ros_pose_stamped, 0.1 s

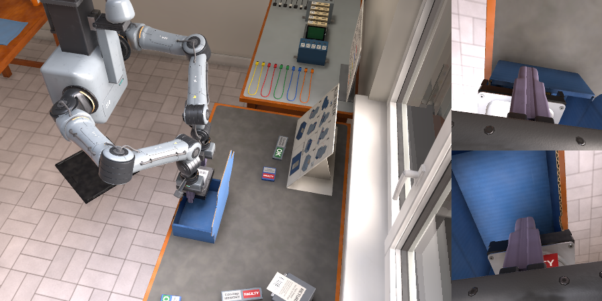R 450 -243 870, -1 -1 -100, -100 1 1, 0. L 452 -68 869, 0 2 -100, 100 0 0, 0. Base. Camera 812 -1233 2310, -15 65 -74, 97 22 0
right_pose: {position: {x: 0.4505, y: -0.2435, z: 0.8699}, orientation: {x: 0.703, y: -0.711, z: 0.002, w: 0.007}}
right_gripper: {position: 0.0000}
left_pose: {position: {x: 0.4524, y: -0.0684, z: 0.8685}, orientation: {x: -0.708, y: -0.706, z: -0.006, w: 0.005}}
left_gripper: {position: 0.0000}
base: {forward: 0.0000, left: 0.0000, turn_left: 0.000}

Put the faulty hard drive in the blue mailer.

right_pose: {position: {x: 0.4514, y: -0.2374, z: 0.8724}, orientation: {x: 0.705, y: -0.709, z: -0.001, w: 0.000}}
right_gripper: {position: 0.0002}
left_pose: {position: {x: 0.4521, y: -0.0752, z: 0.8709}, orientation: {x: -0.709, y: -0.705, z: -0.001, w: 0.000}}
